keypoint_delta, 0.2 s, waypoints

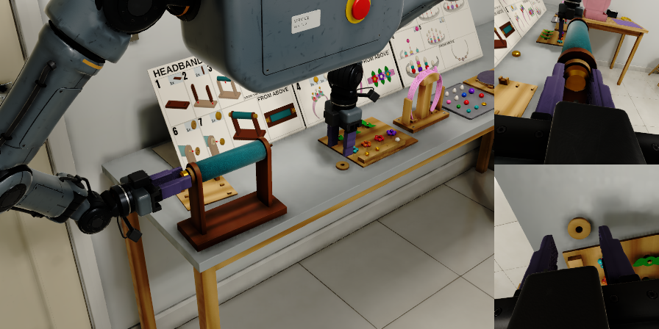R 219 838 1364, -1 100 -1, -54 0 84, 51. L -167 734 1081, 84 0 55, 55 1 -84, 29. Base. Camera 909, -2 55 84, 100 3 0

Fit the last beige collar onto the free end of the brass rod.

R508507506503501502503501501 L500500500485500525517500476 B500500500
